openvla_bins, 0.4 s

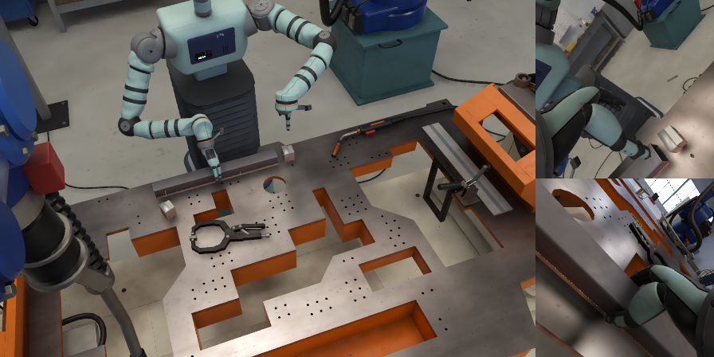R -202 -21 1924, 6 66 75, 31 70 -64, 43, tips 13 13 105, 17 69 105, 4 69 105. L 66 -221 1839, 6 66 75, 22 72 -66, 75, tips 13 4 104, 18 -83 106, 3 -83 105. Base. Camera 1435, -6 -66 -75

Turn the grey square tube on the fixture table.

129 129 124 162 118 134 90 128 128 128 128 128 128 128 128 128 128 128 128 128 128 128 235 128 128 128 128 128 128 128 128 128 128 128 128
